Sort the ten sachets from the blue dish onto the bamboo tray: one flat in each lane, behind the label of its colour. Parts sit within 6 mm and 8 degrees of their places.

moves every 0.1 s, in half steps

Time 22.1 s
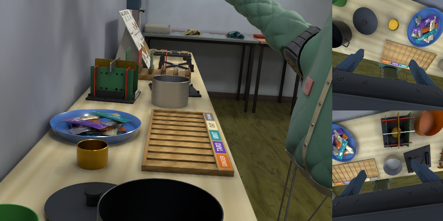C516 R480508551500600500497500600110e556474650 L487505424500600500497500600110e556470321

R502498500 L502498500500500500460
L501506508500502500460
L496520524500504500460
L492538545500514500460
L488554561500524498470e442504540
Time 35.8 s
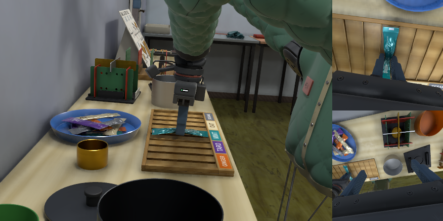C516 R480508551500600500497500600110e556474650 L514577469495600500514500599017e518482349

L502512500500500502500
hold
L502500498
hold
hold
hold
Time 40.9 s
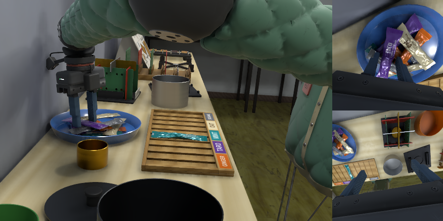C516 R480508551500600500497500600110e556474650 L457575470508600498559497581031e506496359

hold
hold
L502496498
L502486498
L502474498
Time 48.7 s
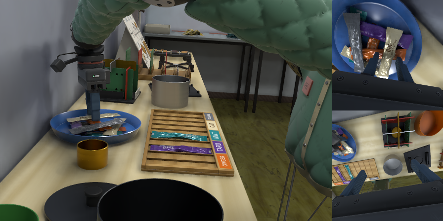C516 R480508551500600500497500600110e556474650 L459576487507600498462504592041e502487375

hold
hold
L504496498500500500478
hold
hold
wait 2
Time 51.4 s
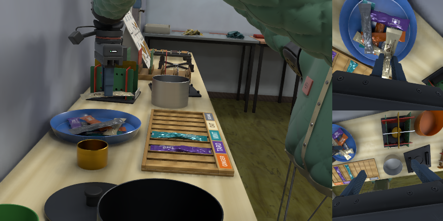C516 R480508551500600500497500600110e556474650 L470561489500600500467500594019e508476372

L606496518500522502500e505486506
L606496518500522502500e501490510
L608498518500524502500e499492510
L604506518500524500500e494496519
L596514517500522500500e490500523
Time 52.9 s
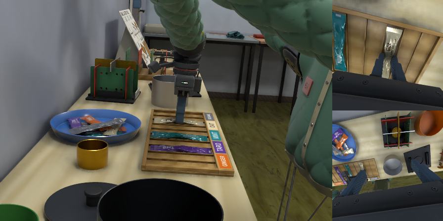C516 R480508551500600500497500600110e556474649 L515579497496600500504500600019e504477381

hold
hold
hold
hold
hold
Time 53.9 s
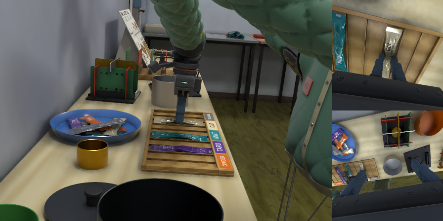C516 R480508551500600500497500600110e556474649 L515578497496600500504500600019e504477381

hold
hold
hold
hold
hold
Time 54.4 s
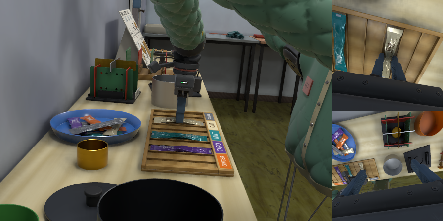C516 R480508551500600500497500600110e556474649 L515578497496600500504500600019e504477381

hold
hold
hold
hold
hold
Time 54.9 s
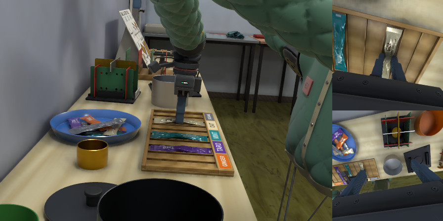C516 R480508551500600500497500600110e556474649 L515578497496600500504500600019e504477381

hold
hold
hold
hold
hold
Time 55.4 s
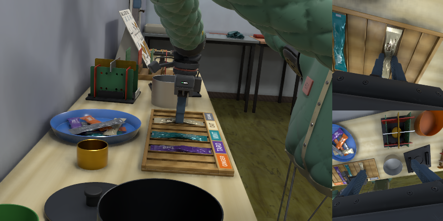C516 R480508551500600500497500600110e556474649 L515578497496600500504500600019e504477381

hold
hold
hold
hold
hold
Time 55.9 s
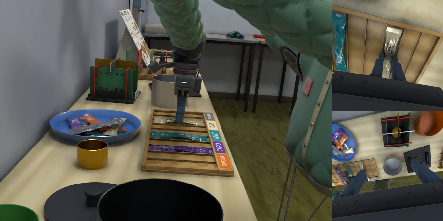C516 R480508551500600500497500600110e556474649 L515578497496600500504500600019e504477381

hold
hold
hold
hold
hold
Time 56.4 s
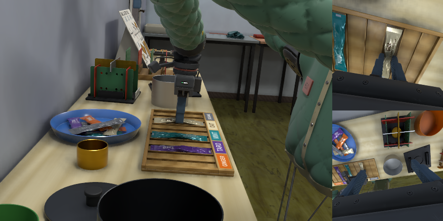C516 R480508551500600500497500600110e556474649 L515578497496600500504500600019e504477381

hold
L502498500500500500510
hold
hold
hold
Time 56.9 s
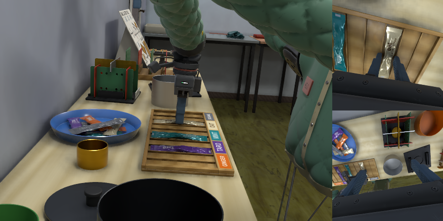C516 R480508551500600500497500600110e556474649 L515579497496600500504500600029e504477381

hold
L502482498
L502462498e509486493
L491438493502492498500e518478478
L474422484504480496500e527476463
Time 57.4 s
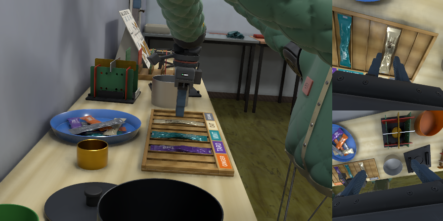C516 R480508551500600500497500600110e556474649 L514571497497600500502500600029e507473379

L449424473504472496500e525490449
L428442461503470494500e521506446
L413464454503468494500e515518448
L407480451503466494500e512524453
L407492451503468494500e506528461
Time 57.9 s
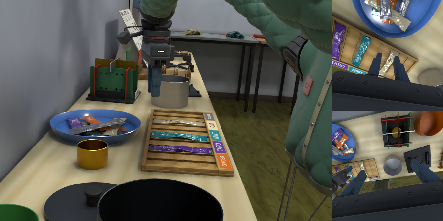C516 R480508551500600500497500600110e556474650 L494558487502600504473497596029e513473364

L405494451504468496500e503528468
L409498452504468496500e500528474
L415500456504470496500e496528480
L432502464502480498500e495524488
L447504471502488500500e492520499
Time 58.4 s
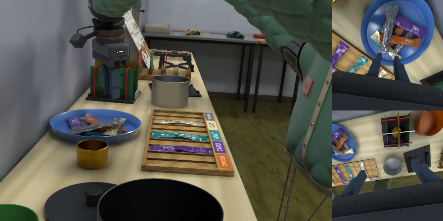C516 R480508551500600500497500600110e556474650 L470558475506600508448496585029e515479356

L470504483500494500500
hold
hold
hold
L499512486502500502511
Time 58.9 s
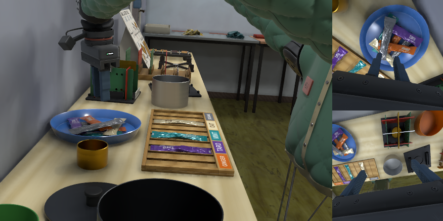C516 R480508551500600500497500600110e556474650 L466559473506600508446496584029e515479356

L494530474
L494546474
L496552482
L499548492500500502500e486526503
L502540498e487520507
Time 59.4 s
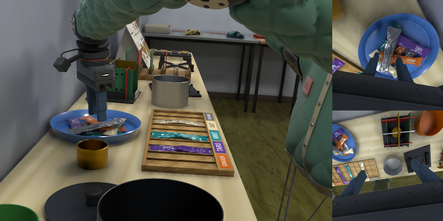C516 R480508551500600500497500600110e556474650 L464570468505599509446495584040e514486352

L502528502e485522509
L504520502e487518509
hold
L502502498
hold
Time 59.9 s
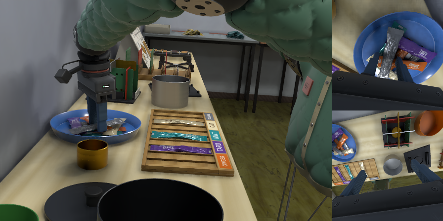C516 R480508551500600500497500600110e556474650 L465576469504600509446495584040e513488353

L502498498
L502496498500500500478
hold
hold
hold
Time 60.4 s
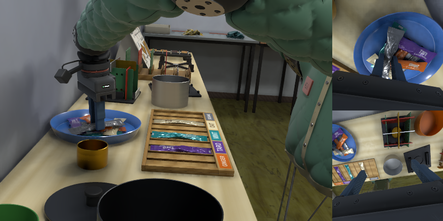C516 R480508551500600500497500600110e556474650 L464576469504600509446495584018e513488353

hold
L502488500
L502474498
L502460496496500502500
L502452496490500505500
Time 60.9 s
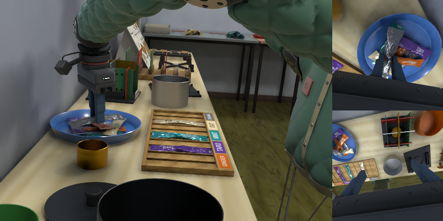C516 R480508551500600500497500600110e556474650 L464571468503600507446496584018e514486353

L500450498489500507500e500464526
L500458498488502505500e500468524
L502474496
L502492496
hold
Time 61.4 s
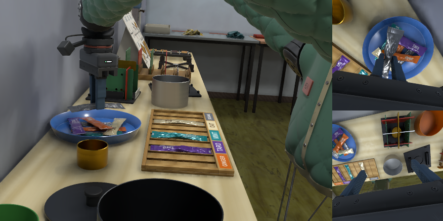C516 R480508551500600500497500600110e556474650 L464564468501600500446500584018e515479356

hold
hold
L511486507
L522478518
L542482538500508500500
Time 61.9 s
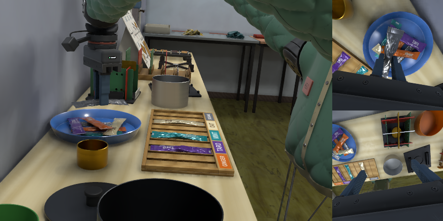C516 R480508551500600500497500600110e556474650 L467561471500600500447500585018e515477357

L562490556502516500500e481494534
L575496567504520500500e480494538
L579496573504524498500e476498544
L581498573504526498500e473502551
L581498575506526497500e473502553
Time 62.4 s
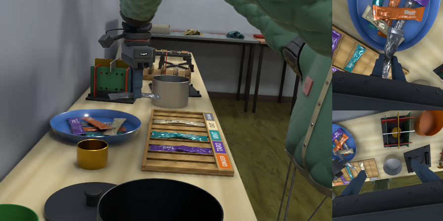C516 R480508551500600500497500600110e556474650 L487561490502600503466498594018e511474368

L581498575506526497500
L579500573504526498500
L581504573504526498500
L575510567504524498500e470512565
L566520558504522498500e472514563
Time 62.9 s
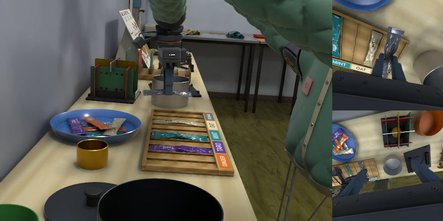C516 R480508551500600500497500600110e556474650 L508563510505600505489495599018e504474384

L555530549504518498500e473520555
L539540534504514500500e474530545
L526546520504510500500e477534530
L513542507502506500500
L506538501
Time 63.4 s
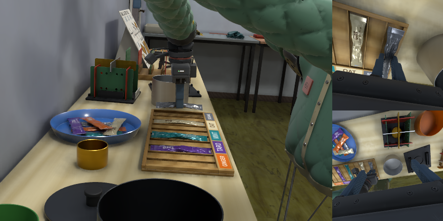C516 R480508551500600500497500600110e556473649 L515574517506600507500493600018e499479395

L502528500
L502518498
L502506498
hold
hold
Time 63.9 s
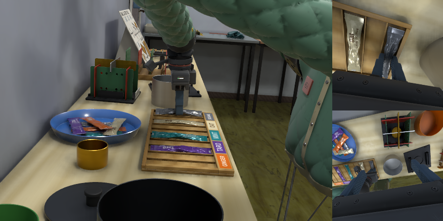C516 R480508551500600500497500600110e556473649 L516578517506600507500493600018e498481396

hold
hold
hold
hold
L502498498500500500511
hold
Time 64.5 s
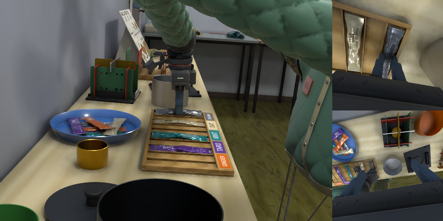C516 R480508551500600500497500600110e556473649 L516578517506600507499493600018e498481396

hold
hold
L502490500
L502472500
L495452494500506500500e509486487
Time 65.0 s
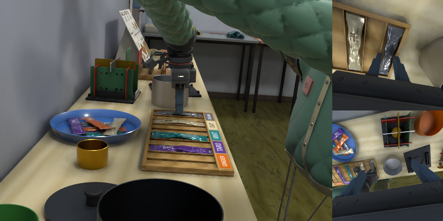C516 R480508551500600500497500600110e556473649 L515576517506600507499493600029e498480395

L484436483500518500500
L469432473498528500500
L456444462498534500500
L443462455496536500500
L439478450496536502500e502522460
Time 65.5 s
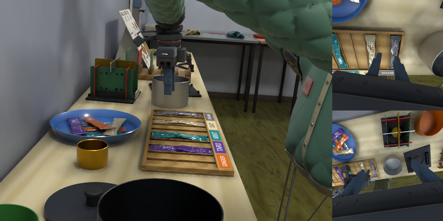C516 R480508551500600500497500600110e556474649 L507562511507600504521495598029e501480385

L435486450496536502500e502522462
L437490448496538502500e501528464
L435494448498538502500e501532466
L435498448498536500500e501528470
L435498448496536500500
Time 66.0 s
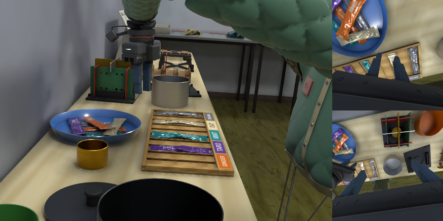C516 R480508551500600500497500600110e556474650 L489560497506600499554497584029e503485373

L435498448496538502500
L437500450496536502500
L437500450498534502500e500524480
L439500452498532502500e500520484
L452502462498522502500
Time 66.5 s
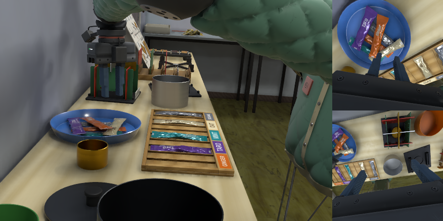C516 R480508551500600500497500600110e556474650 L469560482504600494580500560029e505490366

L467504473498512502500
L485500487
L498498496
hold
hold
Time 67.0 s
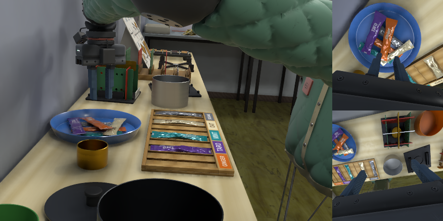C516 R480508551500600500497500600110e556474650 L465561479503600493583501555029e505492364

L492512505500500500507
L485530509
L485546509
L488552505500500500500e482530520
L496548500
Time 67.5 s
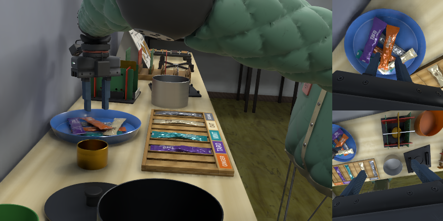C516 R480508551500600500497500600110e556474650 L461571481504600493583501555036e502497367

L502538498500500500500
L504528496
L502520498
L502510498
hold
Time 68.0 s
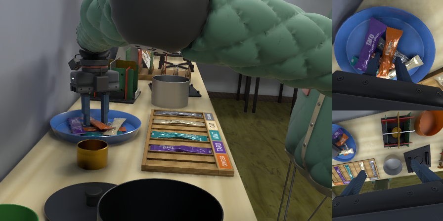C516 R480508551500600500497500600110e556474650 L461578481504600493583501555036e501501367

hold
L502496498500500500482
hold
hold
hold
L502496500
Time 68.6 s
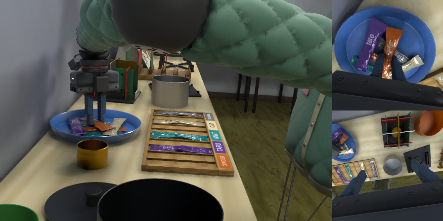C516 R480508551500600500497500600110e556474650 L461578481504600493583501555019e501501367

L502486500
L502474498
L502460500504500504500
L502452500509500505500e507488491
L502452500511500505500e509488489
